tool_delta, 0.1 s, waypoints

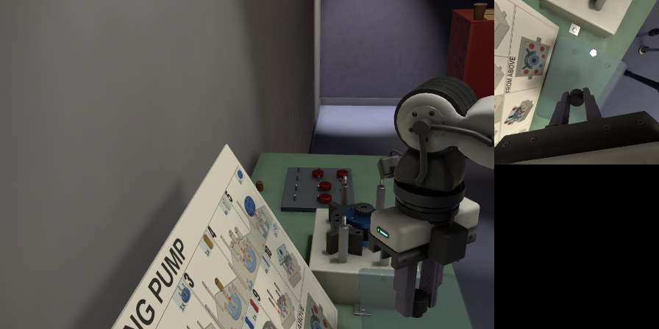R 178 380 458, 0 100 0, 90 0 43, 25. Base. Camera 1348, -2 40 92, 100 5 0

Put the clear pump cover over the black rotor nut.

R544518429499501501475 B500500500
